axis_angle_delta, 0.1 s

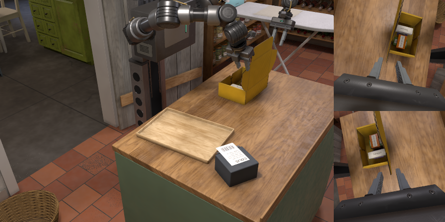R 634 -144 234, 0 42 -91, 100 1 0, 36. L 630 202 236, 1 -42 -91, -100 -1 0, 36. Base. Camera 1315 -1429 920, -56 63 -54, 76 65 -4

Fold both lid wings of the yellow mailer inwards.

right position: 0.1 1.3 -2.7; gripper: 2.8
left position: 0.2 -1.3 -2.8; rotation: 0.57 -0.08 0.82 0.1; gripper: 2.8
base: 0.0 0.0 0.0
